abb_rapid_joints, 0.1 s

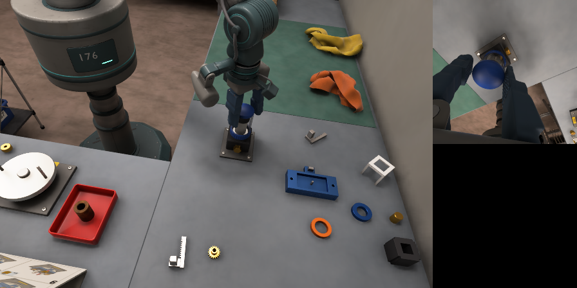R joints -20 54 76 0 49 -165, 655 227 916, -1 0 -100, 8 -100 0, 59. Torso joints 248. Camera 1029 -79 1390, -53 36 -77, 50 86 6
MoveAbsJ [-19.9,54.1,76.5,0.2,49.5,-164.6], vmax, fine, tool0;
g_MoveTo 59.0;
Set_torso [248.4];

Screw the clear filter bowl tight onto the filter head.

MoveAbsJ [-20.1,53.9,76.8,-0.3,49.1,-163.6], vmax, fine, tool0;
g_MoveTo 43.0;
